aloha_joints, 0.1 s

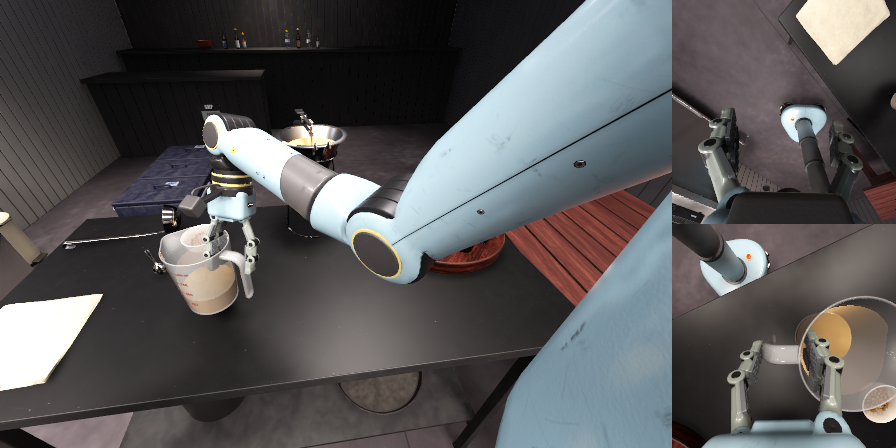R joints 29 9 72 -153 108 -112, 498 -244 150, -13 32 -94, 92 40 1, 52. L joints 54 0 62 0 -115 0, 615 241 318, 0 0 -100, 0 -100 0, 104. Torso joints 674. Camera 124 -70 511, 49 -64 -59, -79 -61 0
[0.936, 0.000, 1.075, 0.000, -2.009, 0.000, 1.00, 0.502, 0.161, 1.252, -2.664, 1.890, -1.947, 0.50, 0.674]

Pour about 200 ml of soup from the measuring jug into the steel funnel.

[0.935, 0.000, 1.078, 0.000, -2.011, 0.000, 1.00, 0.492, 0.187, 1.295, -2.616, 1.872, -1.776, 0.41, 0.675]
